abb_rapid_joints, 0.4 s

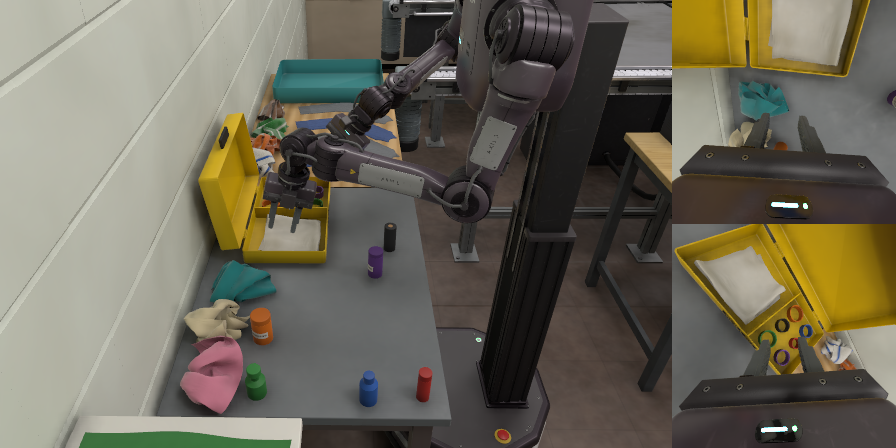R joints -4 49 -42 120 5 -58 -5, 438 -180 186, 62 1 -78, 69 -48 54, 40. L joints 10 2 -19 91 -7 -86 -64, 530 105 173, 24 0 -97, -97 1 -24, 41. Torso joints 929. Base. Camera 369 1114 905, 3 -81 -59, -100 -2 -2
T_ROB_R: MoveAbsJ [-4.3,49.3,-42.5,120.0,4.9,-57.8,-4.6], vmax, fine, tool0;
T_ROB_R: g_MoveTo 39.6;
T_ROB_L: MoveAbsJ [9.9,2.2,-18.8,90.9,-7.2,-86.1,-64.3], vmax, fine, tool0;
T_ROB_L: g_MoveTo 40.8;
Set_torso [929.0];
Set_base [0.0,0.0,0.0];

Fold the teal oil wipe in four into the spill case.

T_ROB_R: MoveAbsJ [-14.3,55.0,-35.2,121.5,3.4,-41.0,9.4], vmax, fine, tool0;
T_ROB_R: g_MoveTo 47.6;
T_ROB_L: MoveAbsJ [15.8,0.0,-15.3,83.0,-8.7,-86.0,-66.5], vmax, fine, tool0;
